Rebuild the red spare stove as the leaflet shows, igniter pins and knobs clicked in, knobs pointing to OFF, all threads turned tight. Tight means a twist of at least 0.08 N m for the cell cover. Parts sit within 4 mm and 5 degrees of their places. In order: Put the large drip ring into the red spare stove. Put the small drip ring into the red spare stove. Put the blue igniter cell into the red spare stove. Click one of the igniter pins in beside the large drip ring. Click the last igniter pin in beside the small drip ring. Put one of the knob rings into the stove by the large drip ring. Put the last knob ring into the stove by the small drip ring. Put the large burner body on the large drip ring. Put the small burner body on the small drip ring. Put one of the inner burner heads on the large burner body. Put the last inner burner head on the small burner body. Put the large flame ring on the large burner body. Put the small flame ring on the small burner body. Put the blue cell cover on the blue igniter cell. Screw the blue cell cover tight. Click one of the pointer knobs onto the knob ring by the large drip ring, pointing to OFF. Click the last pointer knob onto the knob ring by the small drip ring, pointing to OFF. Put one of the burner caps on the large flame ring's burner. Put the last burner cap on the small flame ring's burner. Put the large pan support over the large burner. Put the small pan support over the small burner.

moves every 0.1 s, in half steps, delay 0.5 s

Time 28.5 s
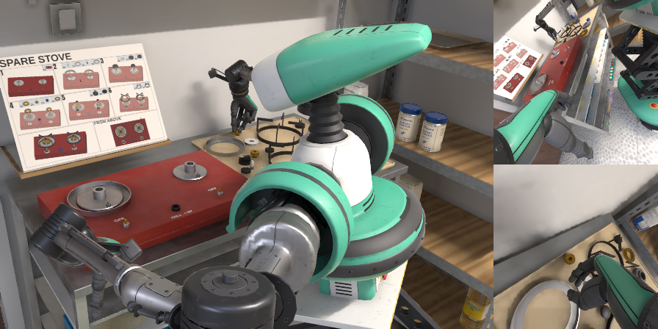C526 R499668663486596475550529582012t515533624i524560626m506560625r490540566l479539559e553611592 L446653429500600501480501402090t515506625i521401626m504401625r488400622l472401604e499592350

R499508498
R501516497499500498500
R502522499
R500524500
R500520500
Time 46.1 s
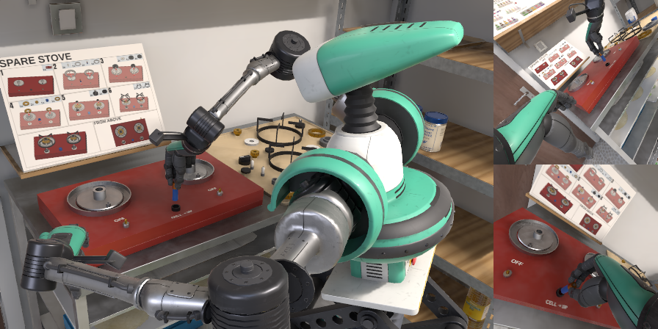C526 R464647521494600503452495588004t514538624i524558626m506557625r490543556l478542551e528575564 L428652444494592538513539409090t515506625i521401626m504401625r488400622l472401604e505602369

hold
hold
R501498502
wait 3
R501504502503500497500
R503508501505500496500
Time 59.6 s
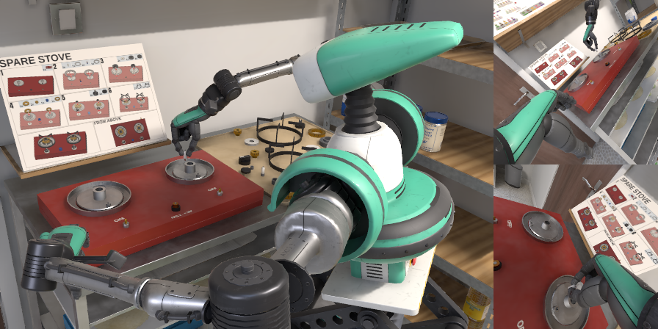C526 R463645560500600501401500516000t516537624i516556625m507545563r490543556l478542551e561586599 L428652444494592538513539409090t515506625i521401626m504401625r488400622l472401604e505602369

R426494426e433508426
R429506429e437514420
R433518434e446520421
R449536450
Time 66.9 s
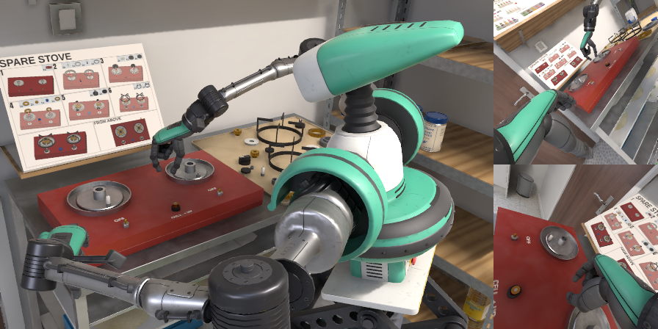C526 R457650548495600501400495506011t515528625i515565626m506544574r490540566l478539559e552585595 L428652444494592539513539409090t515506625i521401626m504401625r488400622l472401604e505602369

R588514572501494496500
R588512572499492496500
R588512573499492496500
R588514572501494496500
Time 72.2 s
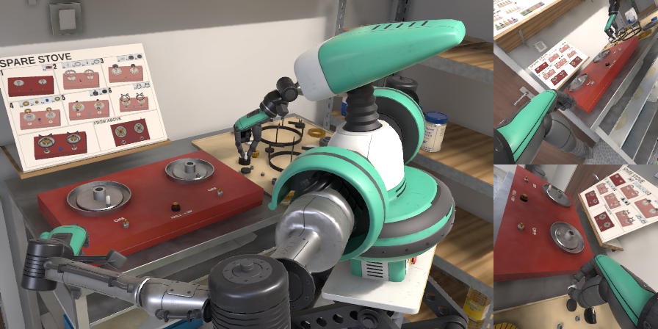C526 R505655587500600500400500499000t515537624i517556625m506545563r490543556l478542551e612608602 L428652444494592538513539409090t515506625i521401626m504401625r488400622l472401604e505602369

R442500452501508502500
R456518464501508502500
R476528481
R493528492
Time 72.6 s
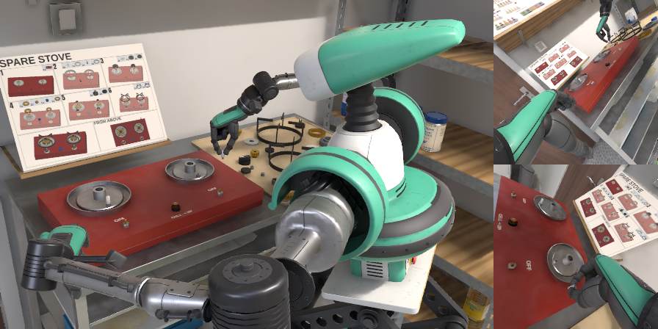C526 R488648574499600501400499508000t515538624i517556625m506545563r490543556l478542551e591596606 L428652444494592538513539409090t515506625i521401626m504401625r488400622l472401604e505602369

R502518499
Rt504515495
hold
hold
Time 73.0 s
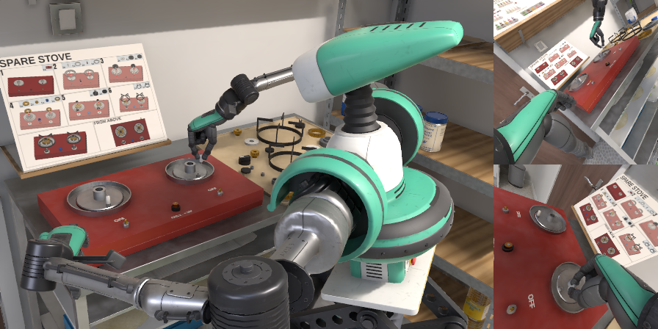C526 R475649563499600501401499515000t515538624i517556625m506545563r490543556l478542551e573589603 L428652444494592538513539409090t515506625i521401626m504401625r488400622l472401604e505602369

R501504504502500506500
R504508505506500511500
R503508503
R501506502
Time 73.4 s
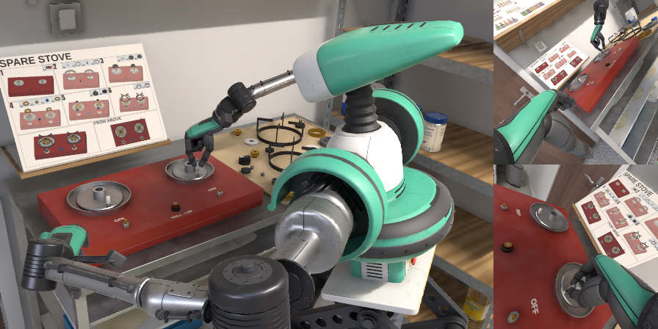C526 R474653562498600501401498516000t516538624i517556625m506545563r490543556l478542551e571590603 L428652444494592538513539409090t515506625i521401626m504401625r488400622l472401604e505602369

R500506500501500502500
R500508500
R500508500
R500506500
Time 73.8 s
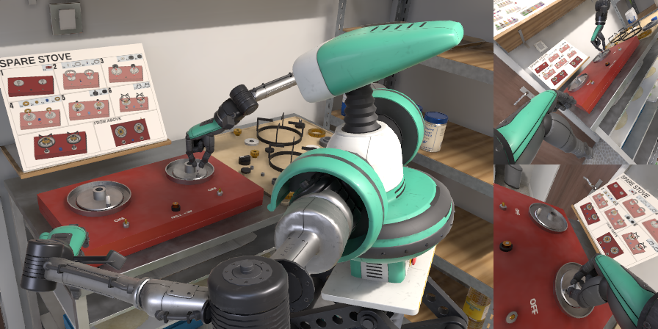C526 R474654563494600503401494515000t516537624i517556625m506545563r490543556l478542551e572591604 L428652444494592538513539409090t515506625i521401626m504401625r488400622l472401604e505602369

hold
hold
R501504502
R501506502497500499500
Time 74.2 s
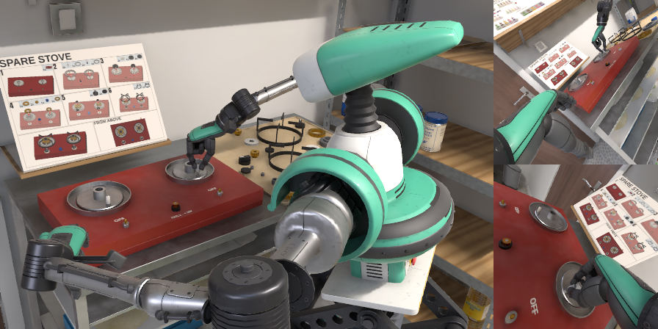C526 R474655563493600503401492515000t517537624i517556625m506545563r490543556l478542551e572592604 L428652444494592538513539409090t515506625i521401626m504401625r488400622l472401604e505602369

R501508502
R501510502
R501514502
R501516502
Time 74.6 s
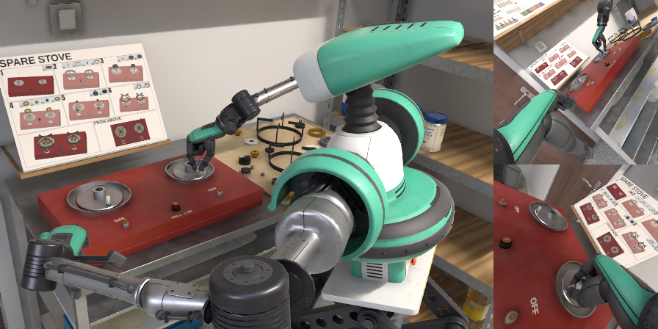C526 R474656563492600504402492515000t517538624i517556625m506545563r490543556l478542551e572592604 L428652444494592538513539409090t515506625i521401626m504401625r488400622l472401604e505602369

R501518502
R501518502
R501520502
R499516503e496498499
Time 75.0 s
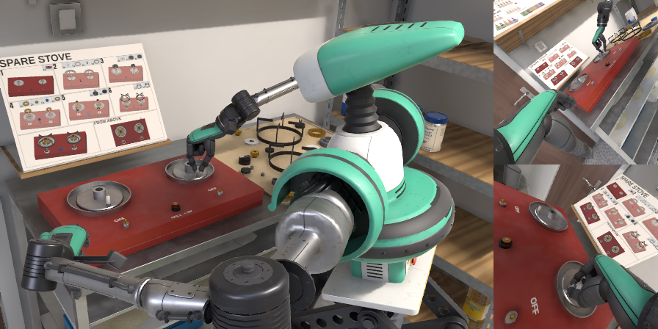C526 R474656563493600503401492515000t517538624i517556625m506545563r490543556l478542551e572593604 L428652444494592539513539409090t515506625i521401626m504401625r488400622l472401604e505602369

R501516502
hold
hold
hold
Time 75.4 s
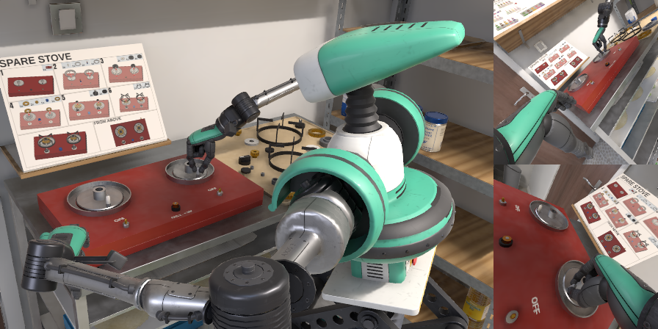C526 R474658563492600503402492515000t517538624i517556625m506545563r490543556l478542551e572593604 L428652444494592539513539409090t515506625i521401626m504401625r488400622l472401604e505602369

R501510502
R501506502
R501502502
R501498502
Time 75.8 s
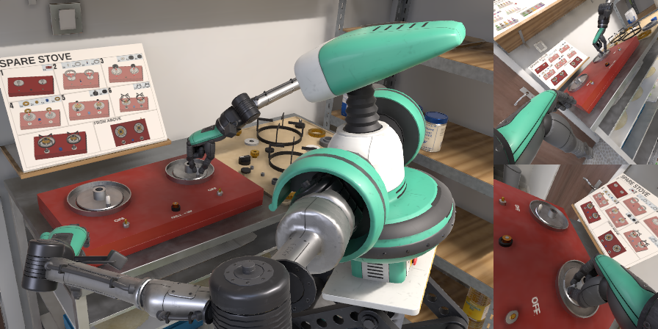C526 R474658563492600503402492515000t517538624i517555625m506545563r490543556l478542551e572593604 L428652444494592539513539409090t515506625i521401626m504401625r488400622l472401604e505602369

hold
hold
Rt501511497i501489496
Rt500504499i500496499
Rt500499500i500501500
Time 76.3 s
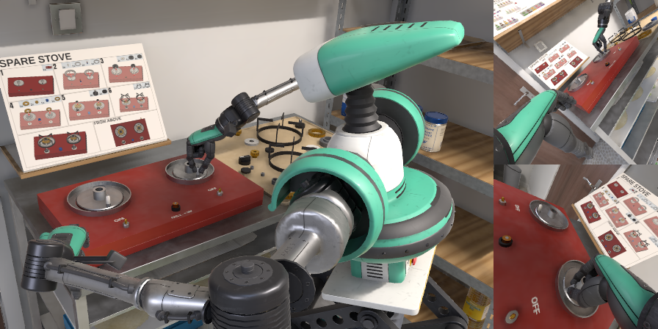C526 R474658563493600502401492515000t517538624i517556625m506545563r490543556l478542551e572593604 L428652444494592538513539409090t515506625i521401626m504401625r488400622l472401604e505602369

Ri500501500
Rt500498500i500502500
Rt500498500i500502500
Rt500494500i500506500m500499502r500499501l500499501
Rt499494500i499506500m500500502r500499502l501497503
Rt499496500m500499504r500498506l500499504
Rt499498500i499502500m500499507r500499504l500499503
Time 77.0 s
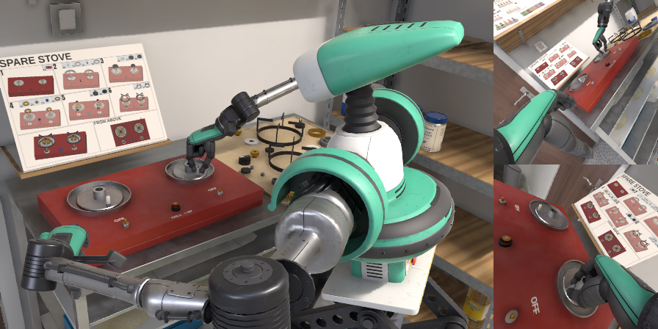C526 R474658563493600502401493515001t517535624i517558626m506545563r490543556l478542551e572593604 L428652444494592538513539409090t515506625i521401626m504401625r488400622l472401604e505602369

R502496499i499501500l500499505
R502482499m500501504r500498503l501499504
R500468500m500500502r500498503l501500504
R500454500m500500502r500499503
R500450500r500500502
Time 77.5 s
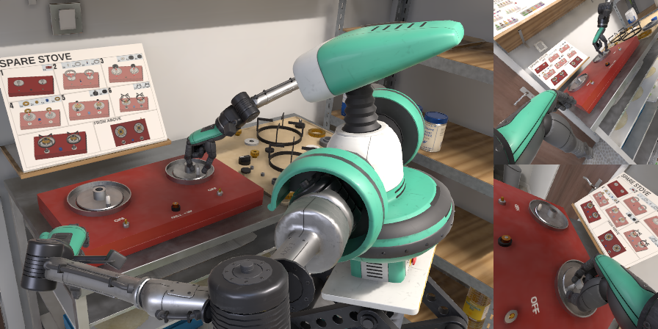C526 R474658563493600502401493515010t516529625i516564626m506545566r490541559l478540553e572593604 L428652444494592538513539409090t515506625i521401626m504401625r488400622l472401604e505602369

R502468499m500500502
R500488500r500501501
Rr500501501
hold
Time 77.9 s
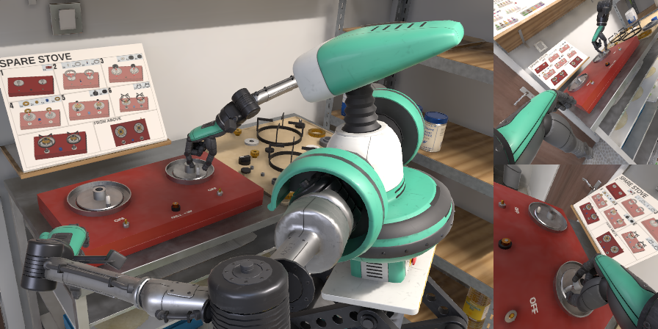C526 R474654563493600502401493515011t516529624i516565626m506544572r490539563l479539558e573592604 L428652444494592538513539409090t515506625i521401626m504401625r488400622l472401604e505602369

hold
Rt499496501i499506501
Rt499483502i499519502
Rt499470501i499531500
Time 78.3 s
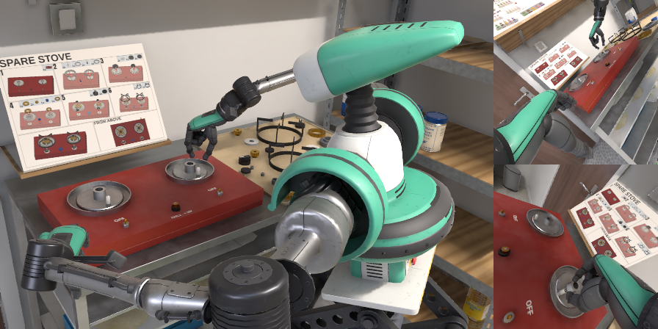C526 R474647563493600502401493516011t516529624i516565626m506544574r490539565l479539559e574590604 L428652444494592538513539409090t515506625i521401626m504401625r488400622l472401604e505602369

Rt500468498i500530497
Rt501475496i501521496
hold
hold
hold
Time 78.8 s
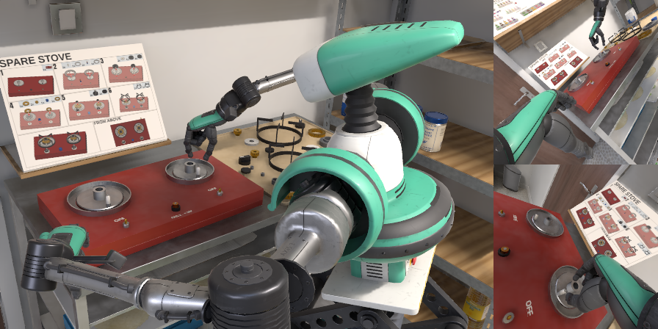C526 R474647563493600502401493516020t515523626i515573627m506544574r490540566l479539559e574590604 L428652444494592538513539409090t515506625i521401626m504401625r488400622l472401604e505602369

R510484509t500508502i500498501e517490501
R522470522t500514502i500492502
R541472539t500515500i500489502
R557486555499500498500t500511495i500489500
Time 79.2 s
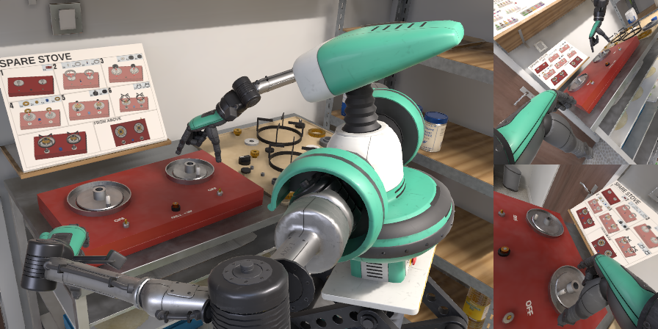C526 R474647563493600502401493515070t515489623i515605624m506544574r490540566l479539559e574590604 L428652444494592538513539409090t515506625i521401626m504401625r488400622l472401604e505602369

R567500566t499509490
R571510573499500498500t499504493i499498497
R574516574t500503494i500494490
R575518572501500496500i500495492
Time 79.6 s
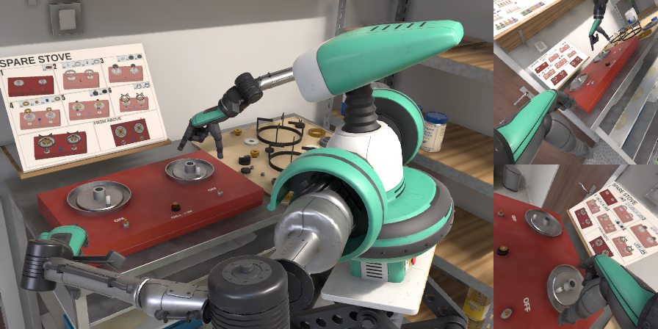C526 R476644565493600502401493515063t516495625i515602625m506544574r490540566l479539559e578589604 L428652444494592539513539409090t515506625i521401626m504401625r488400622l472401604e505602369

R573516572t500501498i500496492
R573516572t498500499i500499496
R574518574t498500500e572558463
R574518574499502498500t500501500
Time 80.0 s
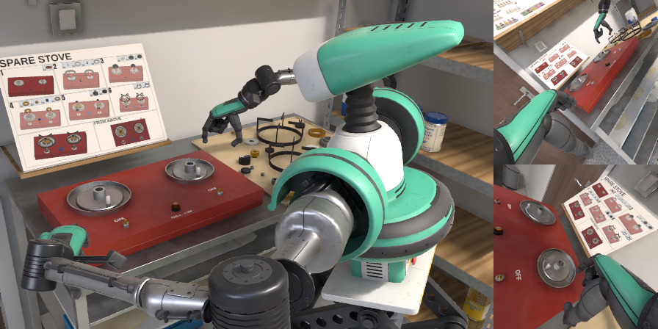C526 R490644579493600502401493516043t515509617i515590625m506544574r490540566l479539559e597598606 L428652444494592539513539409090t515506625i521401626m504401625r488400622l472401604e505602369

R573518572499500496500t501500500
R573518572
R573516572
R573516572e531532466
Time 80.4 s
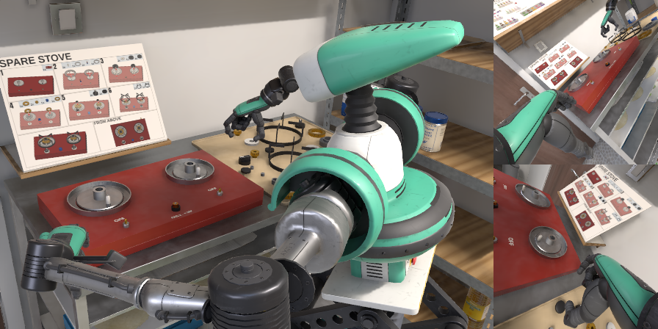C526 R506647595495600502401495515038t515510614i515583615m506544574r490540566l479539559e617610600 L428652444494592539513539409090t515506625i521401626m504401625r488400622l472401604e505602369

R573518572499502496500e524526473
R573518572e519522476
R574518570
R573516570501500497500
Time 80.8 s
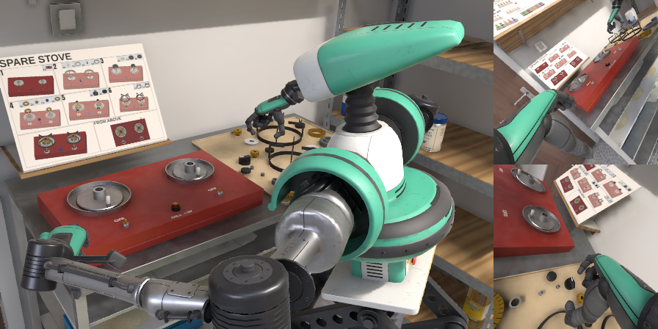C526 R523651611496600501401496515038t515511614i515583614m506544574r490540566l479539559e629621592 L428652444494592539513539409090t515506625i521401626m504401625r488400622l472401604e505602369

R573522570e506506492
R571524571e501508496
R569534565499500498500e499506498
R562544559e497502503
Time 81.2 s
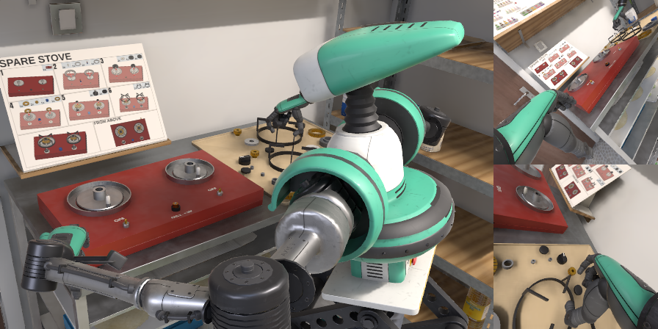C526 R539655627497600500401497516038t515511614i515583614m506544574r490540566l479539559e635627585 L428652444494592538513539409090t515506625i521401626m504401625r488400622l472401604e505602369

R547550545501500496500e495504504
R530550532
R516544516
R506536506
